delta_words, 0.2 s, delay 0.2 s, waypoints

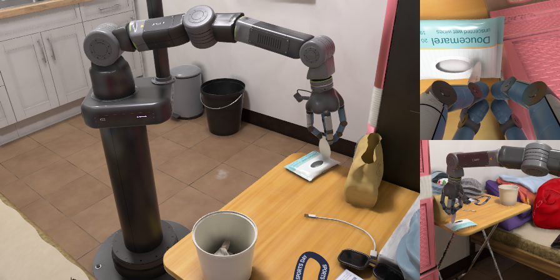R 310 563 979, 18 97 -14, 98 -19 -11, 9, tips 0 -13 147, 13 0 146, 0 12 147, -13 0 147. Camera 648, -3 49 87, 100 6 0

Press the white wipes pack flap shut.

R left 41 down 25 near 43 tipleft 2 close 1t500500500i500500500m500499499r500500500
